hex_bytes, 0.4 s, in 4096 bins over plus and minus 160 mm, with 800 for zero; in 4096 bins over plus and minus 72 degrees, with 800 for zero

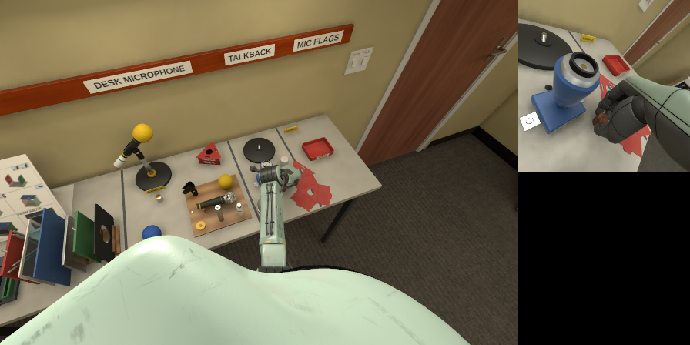R 111 888 541, 0 100 0, 67 0 74, 16, tips 19 36 148, 32 70 150, 8 71 150, -13 52 67. Base. Head 46 55. Camera 915, 0 82 57, 100 0 0

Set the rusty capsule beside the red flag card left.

8038008057FD8017E3D8E7D96B28678308C984381389A840800800800800800800800800
